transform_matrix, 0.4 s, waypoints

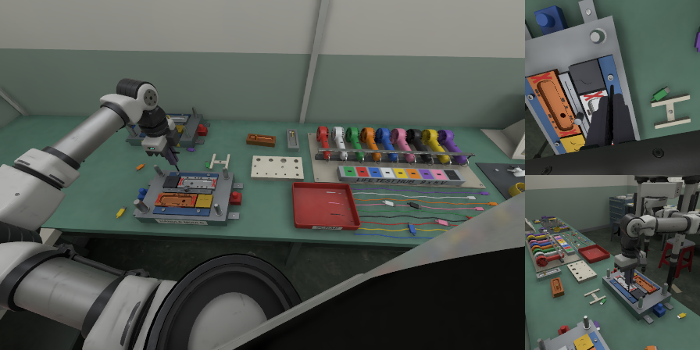R 739 82 124, 0 0 -100, 90 -44 0, 4. Base. Head -22 52. Camera 240 -28 584, 57 -23 -79, -38 -93 0
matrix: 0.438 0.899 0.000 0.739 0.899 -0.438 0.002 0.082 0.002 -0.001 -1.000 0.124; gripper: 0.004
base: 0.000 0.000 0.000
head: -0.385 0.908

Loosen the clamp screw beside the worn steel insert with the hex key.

matrix: 0.986 0.165 0.002 0.727 0.165 -0.986 0.002 0.059 0.003 -0.001 -1.000 0.124; gripper: 0.000
